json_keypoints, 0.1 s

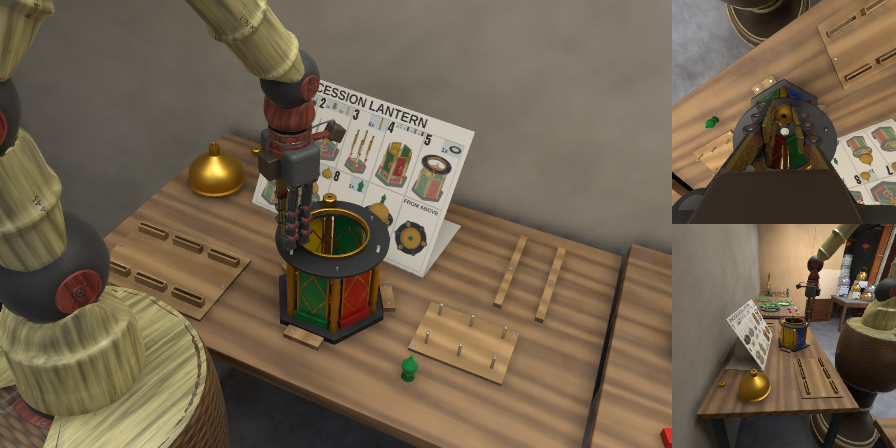R 410 -46 213, 0 0 -100, 32 95 0, 23. Base. Camera -234 -559 929, 64 42 -65, 58 -81 4
{"arm": {"points": [409.6, -46.3, 332.8, 402.7, -66.6, 212.8, 416.4, -26.0, 212.8]}, "base": [0.0, 0.0, 0.000]}

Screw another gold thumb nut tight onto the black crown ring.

{"arm": {"points": [409.9, -46.6, 331.4, 404.4, -63.0, 211.4, 415.5, -30.0, 211.4]}, "base": [0.0, 0.1, 0.000]}
